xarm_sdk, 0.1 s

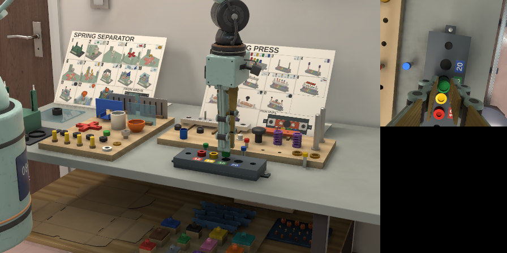R 670 24 83, 0 0 -100, -52 -85 0, 23. Base. Camera 387 -1381 579, 12 94 -30, 99 -13 0
arm.set_servo_cartesian([669.8, 24.1, 83.5, -180.0, -0.1, -31.3])
arm.set_gripper_position(109)
base.move(0.0, 0.0, 0.0)

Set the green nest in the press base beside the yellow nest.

arm.set_servo_cartesian([669.8, 24.1, 80.5, -179.9, 0.0, -31.4])
arm.set_gripper_position(67)
base.move(0.1, -0.1, 0.0)
